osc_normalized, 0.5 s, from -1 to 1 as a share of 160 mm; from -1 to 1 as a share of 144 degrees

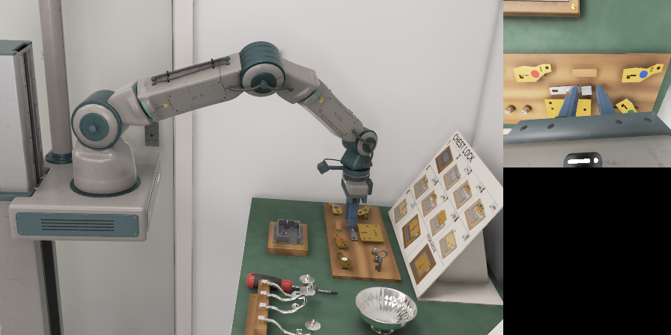R 683 86 38, 0 0 -100, 0 100 0, 31. Base. Camera 328 -1328 779, 6 92 -39, 100 -4 4

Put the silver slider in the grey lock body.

[-0.003, 0.002, -0.047, 0.000, 0.000, 0.000, 1.00, 0.000, 0.000, 0.000]
